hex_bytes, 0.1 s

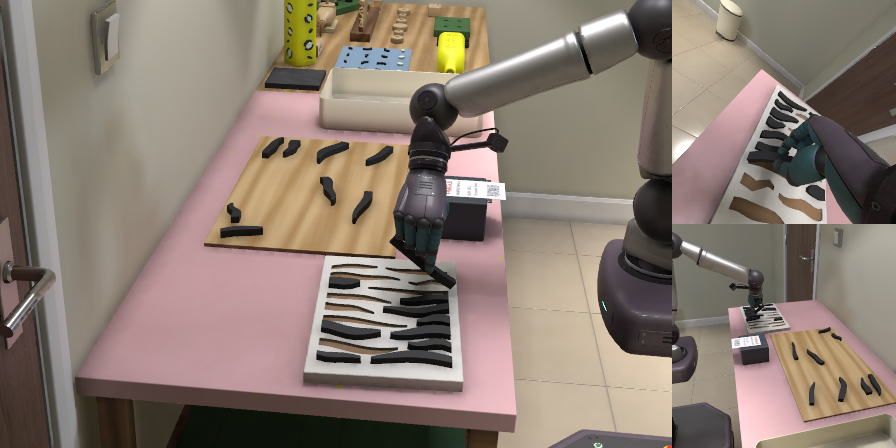R 157 699 1364, 0 100 0, -17 0 -99, 1, tips 15 36 124, 17 58 126, 7 45 63, -10 42 56, -22 41 51. Base. Camera 774, 1 42 91, 100 -2 0

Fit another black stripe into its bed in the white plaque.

7FE8027CD800800800FF7800800800800800800800800800800800800800800800800800800
